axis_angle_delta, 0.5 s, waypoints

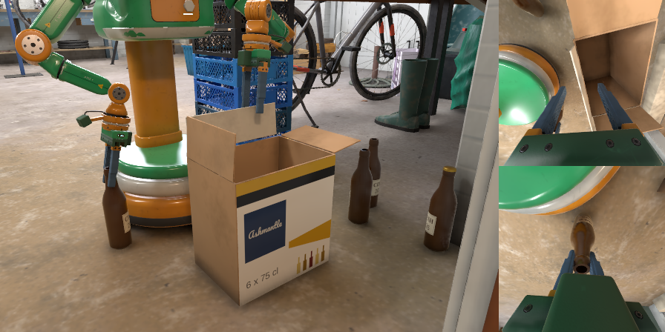R 145 -235 197, 3 -26 -97, 100 9 1, 25. L 336 92 378, 8 -15 -99, 99 -9 9, 63. Camera 1101 -441 573, -77 53 -35, 57 82 -2

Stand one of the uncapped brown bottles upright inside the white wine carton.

right position: 0.0 0.0 0.0; rotation: 0.21 -0.98 0.07 0.2; gripper: 0.0
left position: 2.8 15.9 1.1; rotation: 0.70 -0.04 -0.72 17.8
